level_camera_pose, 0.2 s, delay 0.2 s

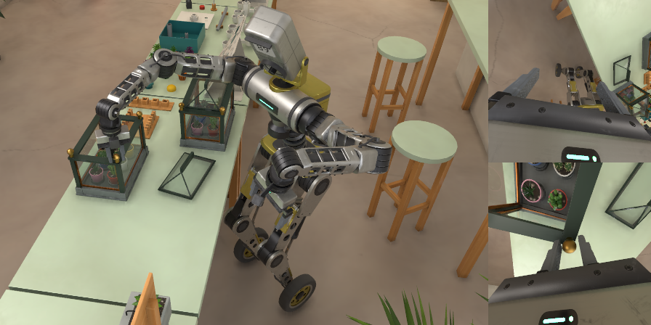R -415 1110 1279, 0 100 0, 94 0 35, 33. L 94 933 883, -16 97 20, -59 -26 77, 110. Base. Camera 1315, 2 66 75, 100 -4 0
R396777570500600500594500535033 L524733471484597520441474577110 B500500500

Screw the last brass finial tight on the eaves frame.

R396777570500600500547500588033
